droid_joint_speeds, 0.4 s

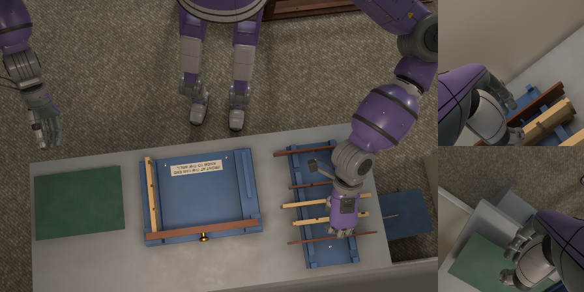R joints 57 84 -79 108 57 -23 -156, 454 -383 131, 92 28 -27, -26 -8 -96, 16, tips 15 31 124, 21 62 125, 4 63 125, -12 63 122. L joints 70 67 -79 94 39 -44 60, 520 379 115, 5 2 -100, -98 -21 -6, 28, tips 15 -25 124, 21 -68 126, 4 -68 125, -13 -69 122. Torso joints 515. Base. Camera 622 112 1193, -22 -4 -98, -16 99 0

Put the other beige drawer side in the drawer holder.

[0.00, 0.00, 0.00, 0.00, 0.00, 0.00, 0.00, 0.83, 0.000, 0.000, 0.000, 0.000, 0.000, 0.000, 0.000, 0.000, 0.000, 0.000, 0.000, 0.000, -0.07, -0.11, 0.00, -0.24, 0.07, 0.00, 0.04, 0.70, 0.000, 0.000, 0.000, 0.000, 0.000, 0.000, 0.000, 0.000, 0.000, 0.000, 0.000, 0.000, 0.000, 0.000, 0.000, 0.000]
